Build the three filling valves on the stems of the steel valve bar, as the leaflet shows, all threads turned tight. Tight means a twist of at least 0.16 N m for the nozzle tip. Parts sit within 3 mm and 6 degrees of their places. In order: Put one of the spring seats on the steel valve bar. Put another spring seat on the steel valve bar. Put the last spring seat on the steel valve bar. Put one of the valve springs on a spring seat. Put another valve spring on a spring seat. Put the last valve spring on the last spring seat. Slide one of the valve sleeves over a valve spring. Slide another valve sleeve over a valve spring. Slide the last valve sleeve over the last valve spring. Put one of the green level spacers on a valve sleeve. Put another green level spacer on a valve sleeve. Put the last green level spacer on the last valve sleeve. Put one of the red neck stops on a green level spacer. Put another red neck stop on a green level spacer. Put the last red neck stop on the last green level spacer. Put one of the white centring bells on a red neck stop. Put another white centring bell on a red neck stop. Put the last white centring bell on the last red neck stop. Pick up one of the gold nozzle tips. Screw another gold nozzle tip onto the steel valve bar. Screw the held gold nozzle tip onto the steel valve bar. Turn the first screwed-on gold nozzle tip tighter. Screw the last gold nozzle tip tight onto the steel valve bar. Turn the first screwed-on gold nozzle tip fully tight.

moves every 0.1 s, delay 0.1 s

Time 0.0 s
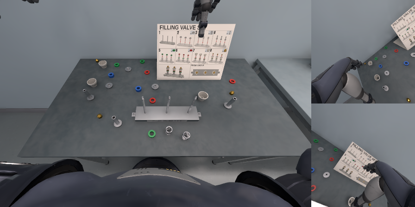C556 R532532345500600500506500600096t515488623i521606624m504606625r487607622l472604602e601513293 L414518335500600500494500400096t515512623i521394624m504394625r487393622l472396602e375502247

hold
Rm500498500
Ri498500500m500481499r500489501l500498501
Ri496500500m500456485r500458494l502476507
Ri495500500m502445462r502437467l506446496
Rm502460457r503450448l507440468
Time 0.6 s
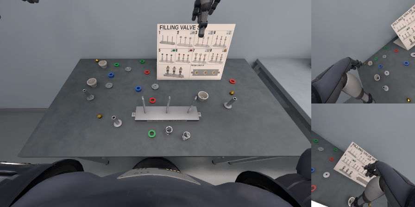C556 R532532345500600500506500600085t515488623i518605624m504571617r487576620l473588608e601513293 L414518335500600500494500400096t515512623i521394624m504394625r487393622l472396602e375502247

Ri498500500m502483470l505463455
Rl501489465
Rm500499494l500500486
Rm500500495r500501495l500501494
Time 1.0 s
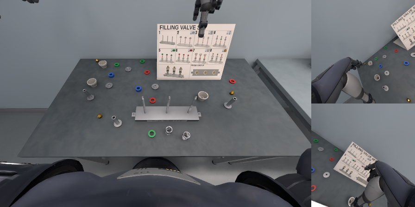C556 R532532345500600500506500600071t515488623i515605624m506543578r490539571l478538563e601513293 L414518335500600500494500400096t515512623i521394624m504394625r487393622l472396602e375502247

hold
R498501499499500502500r500500498
R495502498498500504500r500500499
R493504497497499506500e502501499
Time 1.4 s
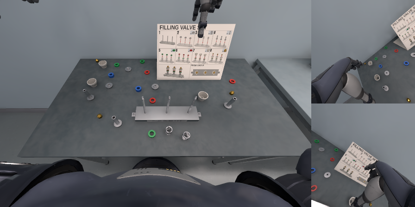C556 R531532345497600499506501600072t515488623i515606624m506543574r490540567l479539560e601514294 L414518335500600500494500400096t515512623i521394624m504394625r487393622l472396602e375502247

R490505495495499509500e504500497
R487506493494500512500e504501497
R484505491493500514500e504502498
R481505489490500517500e505503498
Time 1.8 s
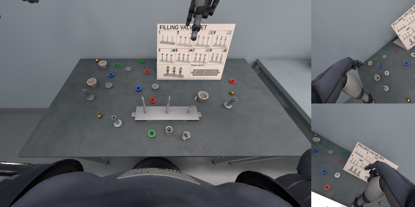C556 R525535342483598492504509599072t515488623i515606624m506543574r490540566l479539560e602514293 L414518335500600500494500400096t515512623i521394624m504394625r487393622l472396602e375502247

R479503488488501520500e506504497
R477501486486503522500e507504496
R475497484484504525500e508504496
R475491484482505527500e509505496
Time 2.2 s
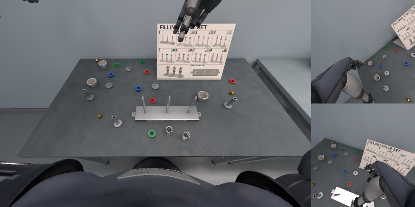C556 R514535336455585475501529596072t515488623i515606624m506543574r490540566l479539560e605515292 L414518335500600500494500400096t515512623i521394624m504394625r487393622l472396602e375502247

R476486485479507529500e509506495
R477480487476509531500e509507495
R480473490474511532500e510507494
R484468495471513533500e510507494
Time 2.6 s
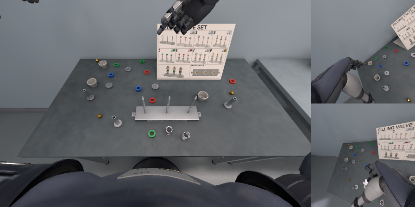C556 R501524329417539460491561579072t515488623i515606624m506543574r490540566l479539560e609518289 L414518335500600500494500400096t515512623i521394624m504394625r487393622l472396602e375502247

R489463501468514534500e511507493
R496459509465515535500e511508493
R505458518462517536500e511508492
R514459527459518536500e512508491
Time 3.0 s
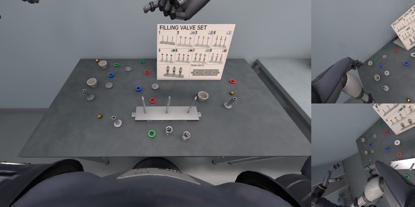C556 R499505333406474478467583545072t515488623i515606624m506543574r490540566l479539560e614521286 L414518335500600500494500400096t515512623i521394624m504394625r487393622l472396602e375502247

R522463535457518536500e511508491
R531470541456519537500e511507490
R539479544455520537500e512508489
R547487545455520537500e512505487
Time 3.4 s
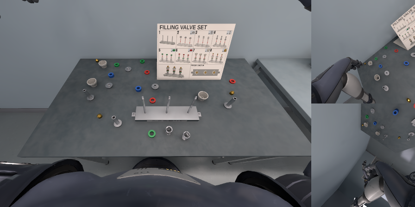C556 R510490349429435527435575510072t515488623i515606624m506543574r490540566l479539560e617523283 L414518335500600500494500400096t515512623i521394624m504394625r487393622l472396602e375502247

R553497545455520537500
R558506542454521537500
R562515536455522538500
R565520527457523538500
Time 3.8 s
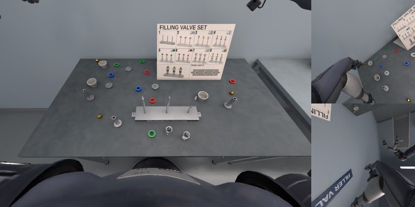C556 R536491371483450585404529498072t515488623i515606624m506543574r490540566l479539560e622524277 L414518335500600500494500400096t515512623i521394624m504394625r487393622l472396602e375502247

R566524518460524538500
R565526508463525537500
R563528499466526536500e508497482
R560528492469526536500e507495481
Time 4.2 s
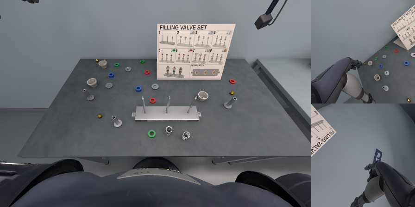C556 R569507377533518593410477536072t515488623i515606624m506543574r490540566l479539560e627523267 L414518335500600500494500400096t515512623i521394624m504394625r487393622l472396602e375502247

R555527485472526535500e506496483
R549526479474526533500e506498484
R543524475477526531500e505497485
R536522472479525529500e504497486
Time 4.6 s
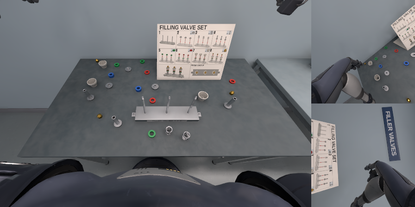C556 R589519370541564565443462573072t515488623i515606624m506543574r490540566l479539560e629523262 L414518335500600500494500400096t515512623i521394624m504394625r487393622l472396602e375502247

R530520470481524527500e503497487
R524518470482522524500
R519515471483520521500
R515512472485518518500
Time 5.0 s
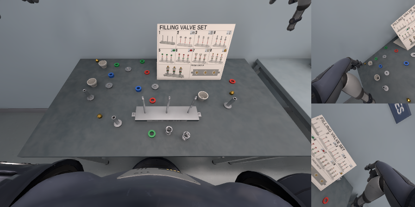C556 R602530354523593527491475596072t515488623i515606624m506543574r490540566l479539560e632523255 L414518335500600500494500400096t515512623i521394624m504394625r487393622l472396602e375502247

R511509474487516515500e502499492
R508508477489514513500e501497492
R506506480491512511500
R505504484492509509500
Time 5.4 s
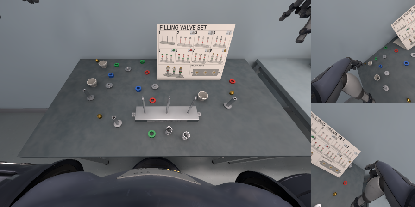C556 R605534342507600507515492598072t515488623i515606624m506543574r490540566l479539560e633523251 L414518335500600500494500400096t515512623i521394624m504394625r487393622l472396602e375502247

R503503489494506506500
R502502493496504504500
R501501496497502502500
R500500498
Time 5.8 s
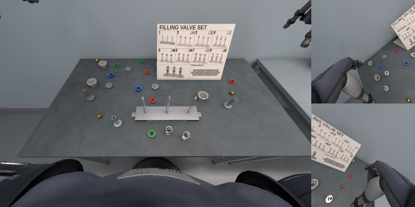C556 R606535338500600500522500597072t515488623i515606624m506543574r490540566l479539560e633524250 L414518335500600500494500400096t515512623i521394624m504394625r487393622l472396602e375502247

hold
hold
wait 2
Li499500500m500510500r500504501
Li497500500m500534493r500524499l501512505
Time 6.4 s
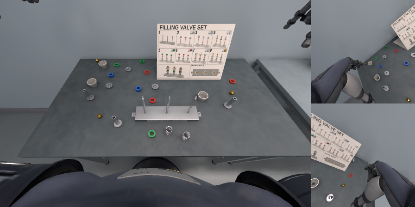C556 R606535338500600500522500597072t515488623i515606624m506543574r490540566l479539560e633524251 L414518335500600500494500400096t515512623i521394624m504396625r487394622l472396602e375502247

Li495500500m501555471r501557481l505543504
Li495500500m502548457r502559455l507562480
Lm502525462r502536451l505549456
Lr501510469l502520460
